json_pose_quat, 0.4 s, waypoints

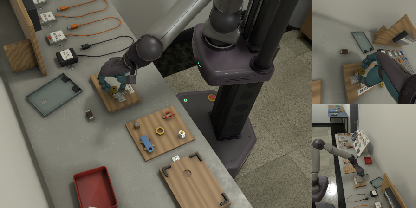R 492 216 62, -1 0 -100, 92 -38 -1, 30, tips 15 25 124, 23 69 126, 6 69 125, -9 39 64, -21 39 59. Base. Camera 526 983 1013, -14 -58 -80, -99 16 6
{"arm": {"position": [0.492, 0.216, 0.062], "rotation": [0.001, -0.832, -0.555, 0.004], "gripper": 0.030, "thumb": [0.015, 0.025, 0.124], "index": [0.023, 0.069, 0.126], "middle": [0.006, 0.069, 0.125], "ring": [-0.009, 0.039, 0.064], "little": [-0.021, 0.039, 0.059]}, "base": [0.000, 0.000, 0.000]}

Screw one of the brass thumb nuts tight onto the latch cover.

{"arm": {"position": [0.491, 0.217, 0.062], "rotation": [0.002, -0.614, -0.790, 0.001], "gripper": 0.029, "ring": [-0.010, 0.040, 0.066]}}
